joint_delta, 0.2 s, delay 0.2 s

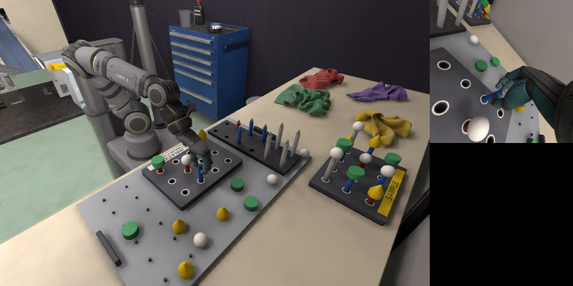R joints -66 -27 -58 119 -38 42 24, 451 -17 88, 0 0 -100, 100 0 0, 22, tips 12 22 105, 20 57 105, 5 56 105. Torso joints 431. Base. Camera 799 -297 514, -57 55 -61, 70 71 -1

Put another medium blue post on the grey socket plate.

R466538568418533583542505t500497500i500502500m500503500
